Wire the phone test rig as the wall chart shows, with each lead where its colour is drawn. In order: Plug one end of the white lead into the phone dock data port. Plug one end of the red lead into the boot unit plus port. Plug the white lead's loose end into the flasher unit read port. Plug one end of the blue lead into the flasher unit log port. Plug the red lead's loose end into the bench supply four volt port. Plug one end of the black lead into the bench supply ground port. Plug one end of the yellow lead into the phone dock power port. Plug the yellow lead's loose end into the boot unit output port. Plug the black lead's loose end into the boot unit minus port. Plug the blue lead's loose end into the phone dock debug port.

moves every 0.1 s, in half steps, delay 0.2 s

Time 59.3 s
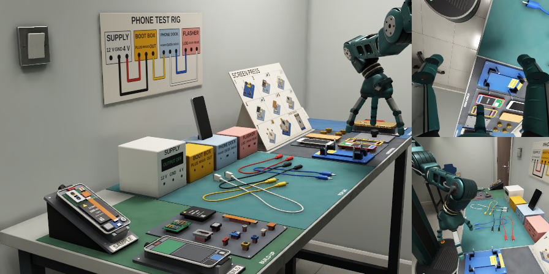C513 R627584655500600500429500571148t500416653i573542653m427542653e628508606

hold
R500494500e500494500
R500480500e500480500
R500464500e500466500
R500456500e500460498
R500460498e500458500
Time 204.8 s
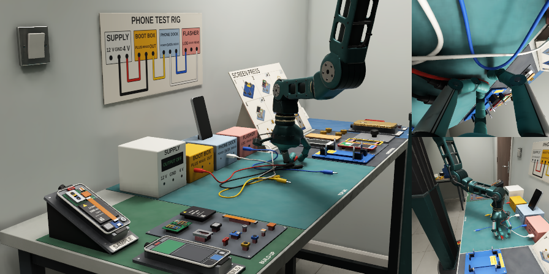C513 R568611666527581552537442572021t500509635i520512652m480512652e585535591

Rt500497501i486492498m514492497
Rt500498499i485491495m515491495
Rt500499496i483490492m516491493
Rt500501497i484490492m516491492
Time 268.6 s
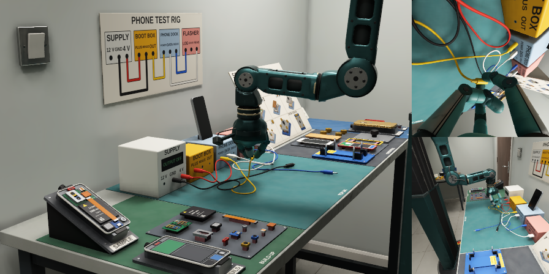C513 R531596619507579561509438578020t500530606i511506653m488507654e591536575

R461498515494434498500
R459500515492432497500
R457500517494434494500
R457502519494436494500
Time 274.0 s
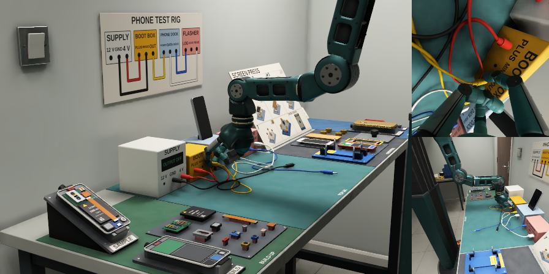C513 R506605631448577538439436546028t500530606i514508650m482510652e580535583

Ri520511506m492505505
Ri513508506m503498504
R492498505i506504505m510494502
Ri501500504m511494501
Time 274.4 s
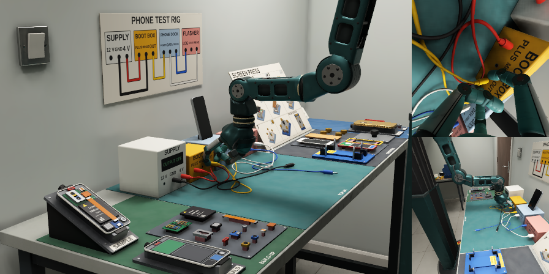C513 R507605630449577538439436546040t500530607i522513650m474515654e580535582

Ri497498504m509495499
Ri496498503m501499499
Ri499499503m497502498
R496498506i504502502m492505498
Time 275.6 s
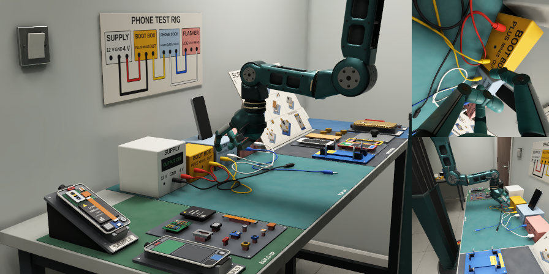C513 R519593629458577549450436558037t500530607i524514653m481511653e589536577

R554500524500566500500i498499500
R556500524500566500500
R556504524500566500500
R556506528502566500500
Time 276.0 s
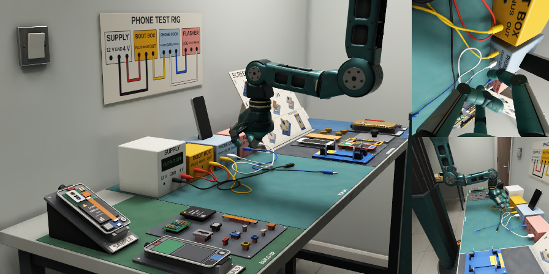C513 R531592635486576563483435574034t500530607i521512653m480511653e592537575

R554508530502564500500
R554510530500566500500
R556512530500566500500
R557514532500564500500
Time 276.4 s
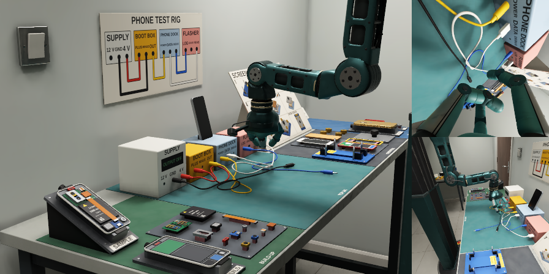C513 R544594640516576563519435573034t500530607i520512653m480511653e591536576

R554516530502562498500
R550516528502558498500
R540512523500544500500
R527508518500530500500
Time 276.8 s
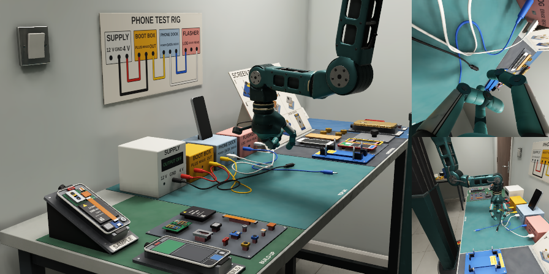C513 R557597646544575549550434556034t500530607i520512653m480511653e587536580

R515506509500516500500
R504502502
hold
hold
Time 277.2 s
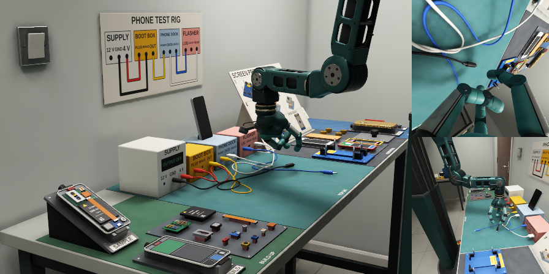C513 R562599649552576539560434546034t500530607i520512653m480511653e585536584

Rt500496511
Rt500481532
Rt500476534
Rt500481521
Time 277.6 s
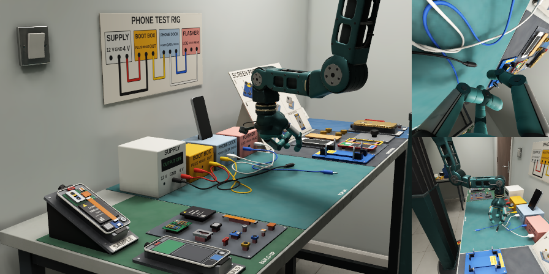C513 R562599649552576539560434546032t500527614i520512653m480511653e585536584

Rt500490508
Rt500496504
Rt500499501
Rt500502496
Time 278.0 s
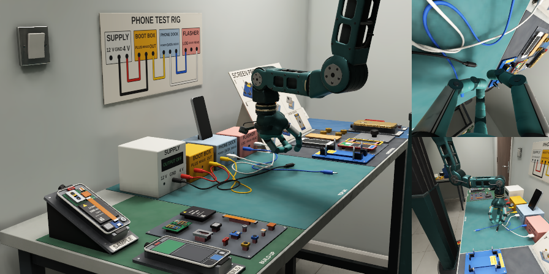C513 R562599649552576540560434546017t500505644i520512653m480511653e585536584

Rt500502496
Rt500502496
Rt500502497
Rt500501498
R500504500500502500500
R498522504500504502500
R496540506500506502500
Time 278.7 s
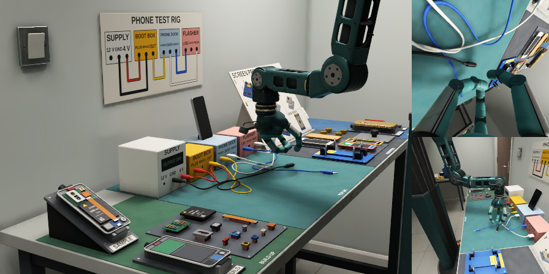C513 R562599649552576540560434546019t500507639i520512653m480511653e585536584

R496546506498506502500
R496544504498504502500
R498536502
R502526500t500500501
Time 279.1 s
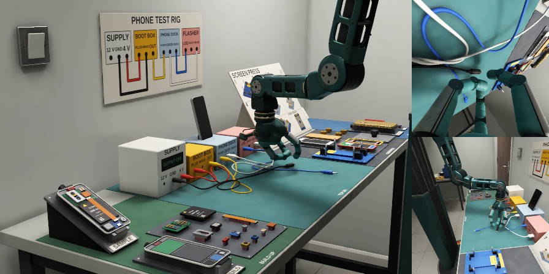C513 R562606650553576537562435544019t500507638i520512653m480511653e583535587

R502514500500500500500
Rt500499499
Rt500497498
Rt500495499
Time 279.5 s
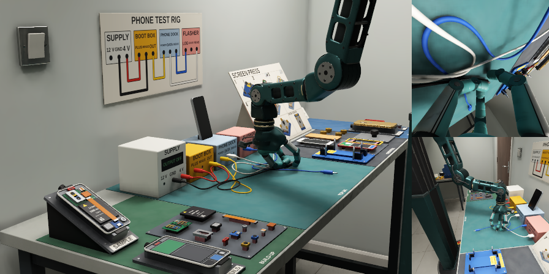C513 R562611650553576537563436543020t500509637i520512653m480511653e582535589

Rt500495499
Rt500497500
Rt500499497
Rt500499496
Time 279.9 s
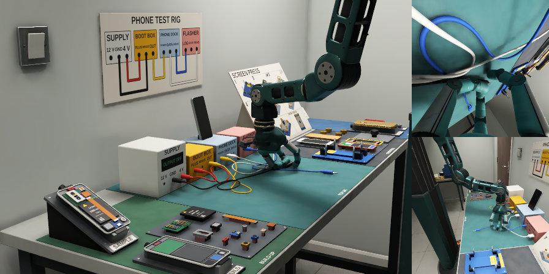C513 R562611651553577536563436543019t500508633i520512653m480511653e582535589

Rt500499496
Rt500500502
Rt500500506
Rt500500507
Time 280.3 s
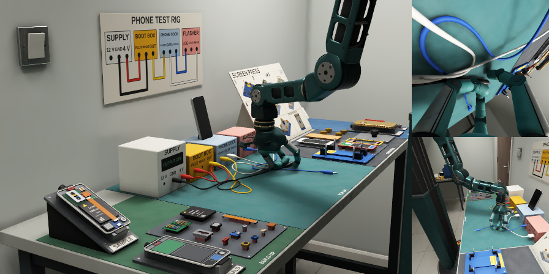C513 R562611651553577536563436543020t500509627i520512653m480511653e582535589

Rt500499506
hold
Rt500498503
Rt500497500
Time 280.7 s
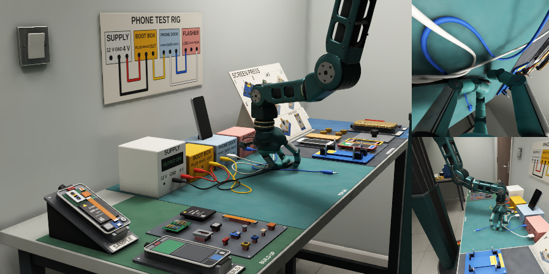C513 R562611650553577536563436543020t500509634i520512653m480511653e582535589

Rt500497498i486492497m515492497
Rt500496498
Rt500497500i485492496m515492496
Rt500499505i485492495m516491494
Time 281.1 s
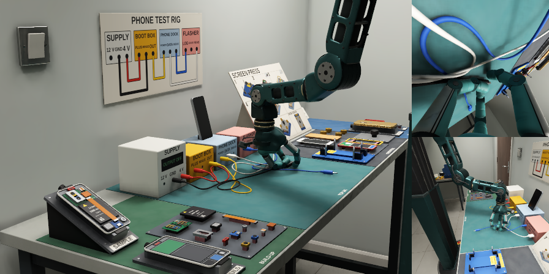C513 R562611651553577536563436543015t500508633i517510652m483510652e582535589

Rt500500506i485491494m517490492
Rt500499506i484491493
Rt500500503i484491492
Rt500501497
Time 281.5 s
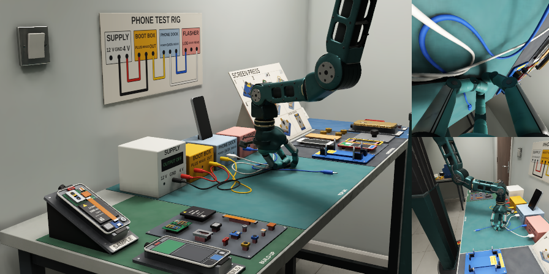C513 R562611650553576537563435543006t500507636i510506653m487507654e582535589

Rt500498498
Rt500494500
Rt500492501
hold
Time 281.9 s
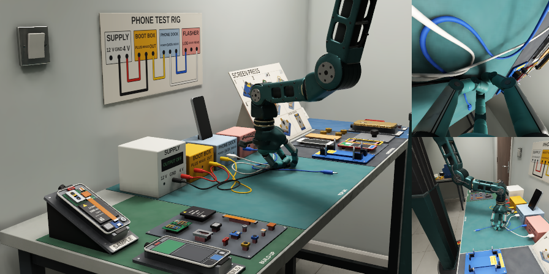C513 R562611651553576537563435543006t500508635i509505653m487507654e582535589

Rt500503502
hold
Rt500515488
Rt500521479
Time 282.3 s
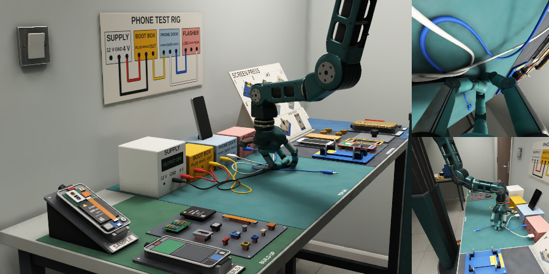C513 R562611651553576537563435543004t500506634i509505653m487507654e582535588

Rt500517481
Rt500509485
Rt500503490
Rt500501493
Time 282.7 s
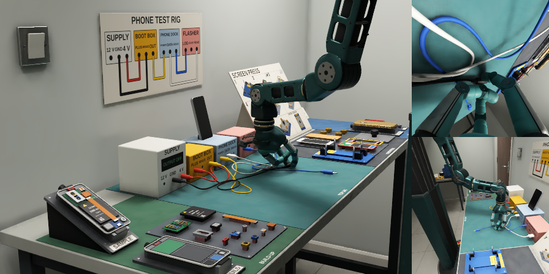C513 R562611651553576537563435543018t500526617i509505653m487507654e582535588

hold
hold
hold
R500486498
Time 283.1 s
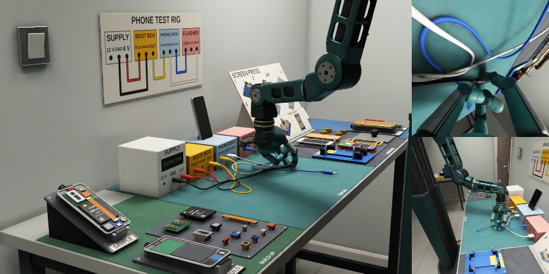C513 R562611651553576537563435543020t500529607i509505653m487507654e582535588

R498466496498496500500
R483452489498482502500
R470454476498464502500t500500499
R457464467498448502500
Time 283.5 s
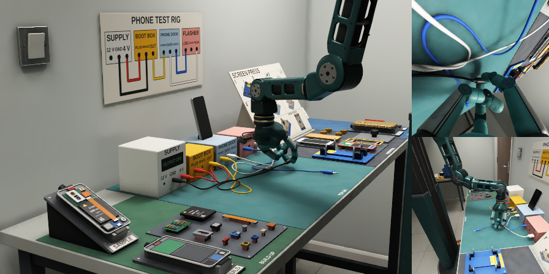C513 R561606650552577538562436545020t500529607i509505654m487507654e583535587

R451476462496438500500
R449482460496436500500
R447482462496436502500t500500501
R447484464494436502500
